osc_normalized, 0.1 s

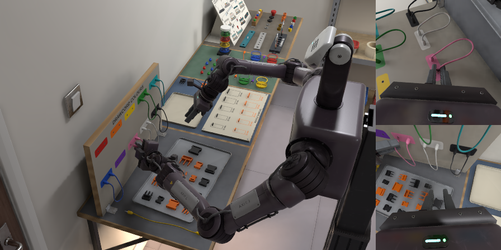R 576 -251 169, 52 19 -83, 34 -94 0, 24. L 711 -50 134, 74 -60 -29, 5 49 -87, 10. Base. Camera 77 1091 1276, 27 -73 -63, -94 -35 0

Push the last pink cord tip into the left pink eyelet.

[0.000, 0.000, 0.000, 0.000, 0.000, 0.000, 0.57, 0.005, -0.001, 0.000, 0.000, 0.000, 0.000, 1.00, 0.000, 0.000, 0.000]
